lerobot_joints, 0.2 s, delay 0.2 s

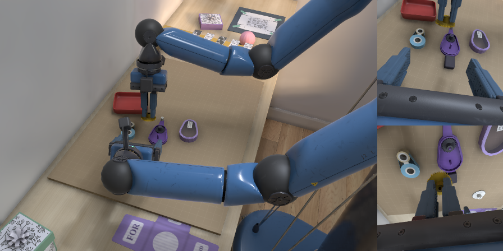R joints -4 29 79 19 -108 -79, 593 -115 923, -4 31 -95, -100 3 5, 13. L joints -2 30 57 61 -89 87, 600 2 915, -3 -87 -48, -100 4 0, 94. Torso joints 708. Base. Camera 478 656 1629, 0 -72 -69, -99 -7 7
{"right_j1.pos": -3.6, "right_j2.pos": 29.2, "right_j3.pos": 78.6, "right_j4.pos": 18.9, "right_j5.pos": -108.0, "right_j6.pos": -78.6, "right_grip.pos": 14, "left_j1.pos": -2.1, "left_j2.pos": 29.9, "left_j3.pos": 57.1, "left_j4.pos": 61.1, "left_j5.pos": -88.7, "left_j6.pos": 87.4, "left_grip.pos": 100, "t1.pos": 708.3, "forward.pos": 0.0, "left.pos": 0.0, "turn_left.pos": 0.0}

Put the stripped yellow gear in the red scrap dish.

{"right_j1.pos": 0.9, "right_j2.pos": 35.9, "right_j3.pos": 66.1, "right_j4.pos": 8.1, "right_j5.pos": -102.8, "right_j6.pos": -87.3, "right_grip.pos": 9, "left_j1.pos": 1.4, "left_j2.pos": 39.1, "left_j3.pos": 52.1, "left_j4.pos": 52.7, "left_j5.pos": -93.4, "left_j6.pos": 88.7, "left_grip.pos": 100, "t1.pos": 708.3, "forward.pos": 0.1, "left.pos": -0.2, "turn_left.pos": 0.0}
